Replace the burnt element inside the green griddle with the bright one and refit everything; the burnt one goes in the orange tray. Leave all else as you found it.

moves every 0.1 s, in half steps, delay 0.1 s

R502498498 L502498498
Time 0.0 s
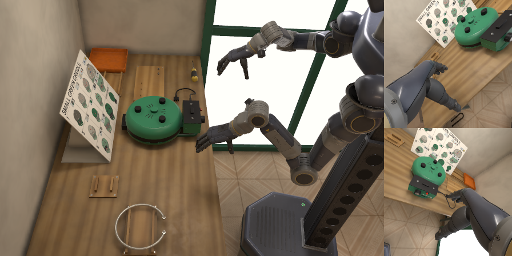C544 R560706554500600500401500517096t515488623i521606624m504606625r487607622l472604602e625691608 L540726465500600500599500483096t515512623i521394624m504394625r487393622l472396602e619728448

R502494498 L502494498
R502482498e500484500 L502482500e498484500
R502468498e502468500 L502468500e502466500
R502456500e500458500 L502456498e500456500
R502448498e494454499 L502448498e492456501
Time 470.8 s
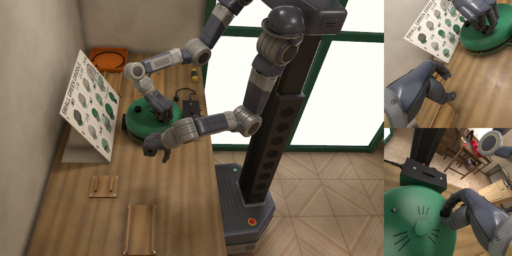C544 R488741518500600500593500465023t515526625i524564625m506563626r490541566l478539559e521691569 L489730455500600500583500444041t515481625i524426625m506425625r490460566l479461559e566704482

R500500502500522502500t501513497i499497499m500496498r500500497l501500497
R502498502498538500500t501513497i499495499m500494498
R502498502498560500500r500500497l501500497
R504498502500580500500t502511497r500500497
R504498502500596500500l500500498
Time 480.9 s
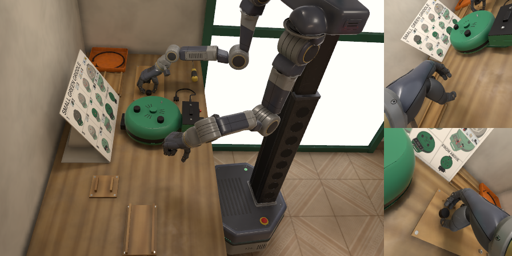C544 R466764591500600500400500493034t515522625i524571625m506571625r490541566l479539559e569705589 L506730458500600500583500445041t515481625i524426625m506425625r490460566l479461559e582704484

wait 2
Rt500506500i500496501m500496501
hold
Rt500506500i500495500m500495500
Rt500505500i500493500m500494500
Rt500505500i500494500m500494500
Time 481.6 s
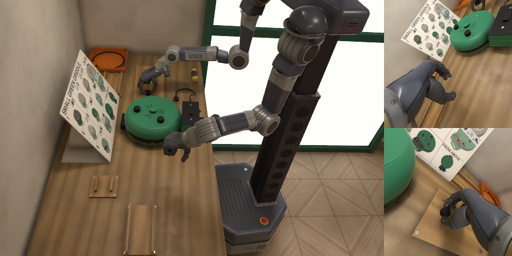C544 R466765591500600500400500493024t515528625i524567626m506566625r490541566l479539559e569705589 L506730458500600500583500445041t515481625i524426625m506425625r490460566l479461559e582704484

Rt500502499i500499499m500499499
Rt501507498i499498499m500499499r500500499
Rt501512496i499496498m500497498r500500497l500500497
Rt501513496i499494498m500495498
Rt501511497r500500497
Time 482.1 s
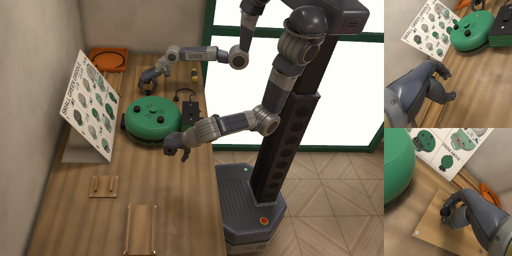C544 R466765591500600500400500493021t515530624i524566626m507565625r490541564l479540558e569705589 L506730458500600500583500444041t515481625i524426625m506425625r490460566l479461559e582704484

Ri499493498m499494498r500500497l501501498
R502496500l501501498
R502482500t501511497r500500497l501501498
R502466500m500495498l500500498
R502452498500496500500r500501497l500500498
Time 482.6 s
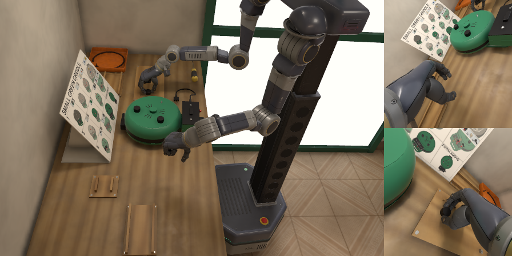C544 R466762591500600500400500493020t515530624i524565625m506564625r490541560l479541554e569705589 L506730458500600500583500444041t515481625i524426625m506425625r490460566l479461559e582704484

R504446496500488500500
R507450491500474500500r500501498l500501498
R510458483500460500500
R513456475500444500500
R516450470500430500500r500501499
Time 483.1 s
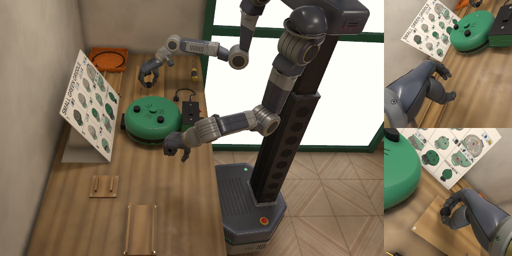C544 R467750589500600500403500474020t515530624i524565625m506564625r490542557l478541552e568705589 L506730458500600500583500444041t515481625i524426625m506425625r490460566l479461559e582704484

R516448466498424500500
R516446466498424500500
R518448466500424498500
R518452462500422498500
R521462456500420500500
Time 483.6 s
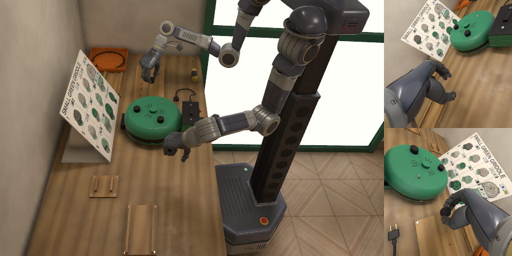C544 R472735578500600500449500414020t515530624i524565625m506564625r490542556l478542551e553702588 L506730458500600500583500445041t515481625i524426625m506425625r490460566l479461559e582704484

R526476451500422500500
R528490447500422498500
R529496441500422498500
R529498441500424498500e460478481
R529500441498424500500
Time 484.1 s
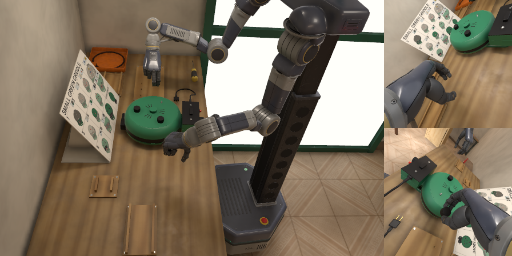C544 R479730563500600500523501403020t515530624i524565625m506564625r490542556l478542551e541696586 L506730458500600500583500445041t515481625i524426625m506425625r490460566l479461559e582704484

R527500443498428500500
R526498451500434500500
R521502460500448500500
R515510472500462500500
R510522485500478500500
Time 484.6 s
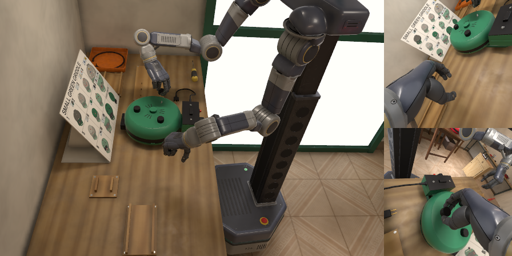C544 R484731550500600500572500431020t515530624i524565625m506564625r490542556l478542551e535692582 L506730458500600500583500445041t515481625i524426625m506425625r490460566l479461559e582704484

R507530493498490500500
R504520498
R502506500500500500500
hold
hold
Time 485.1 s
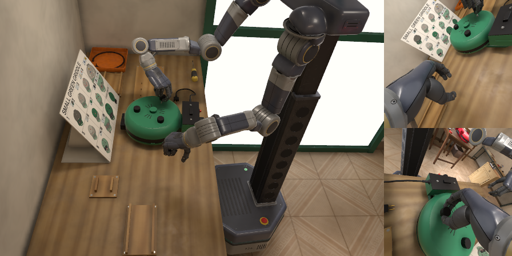C544 R486736547500600500579500439020t515530624i524565625m506564625r490542556l478542551e534691581 L506730458500600500583500444041t515481625i524426625m506425625r490460566l479461559e583704484

R502498502
Rt500511497r499501499
hold
hold
hold
hold
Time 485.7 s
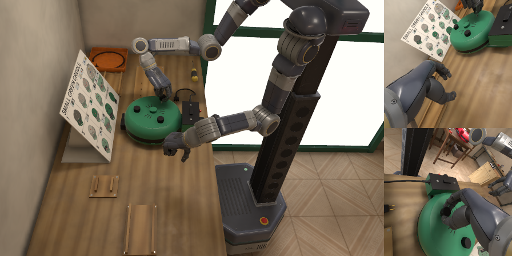C544 R486736548500600500579500439020t515530624i524565625m506564625r490543556l478542551e534691581 L506730458500600500583500444041t515481625i524426625m506425625r490460566l479461559e582704484

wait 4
R500506500
R500514498
R500514498
R500510500
hold
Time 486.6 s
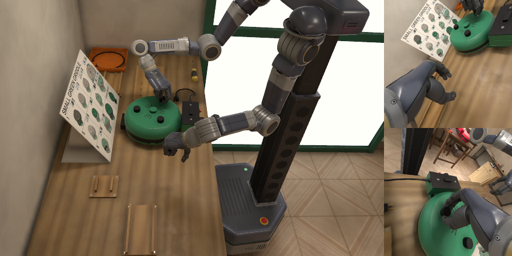C544 R485738547500600500579500439020t515530624i524565625m506564625r490543556l478542551e533691581 L506730458500600500583500445041t515481625i524426625m506425625r490460566l479461559e582704484

hold
hold
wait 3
R504498502
hold
hold
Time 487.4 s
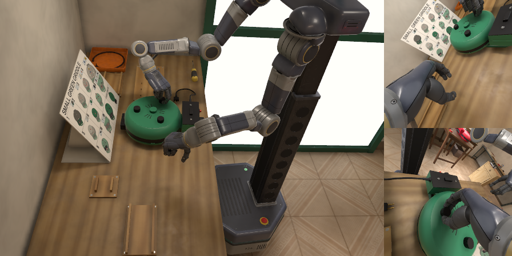C544 R485739547500600500579500439020t514530624i524565625m506564625r490543556l478542551e533691581 L506730458500600500583500445041t515481625i524426625m506425625r490460566l479461559e582704484

R504504500
R504506500
R502504502
Rt503511497
R504500502
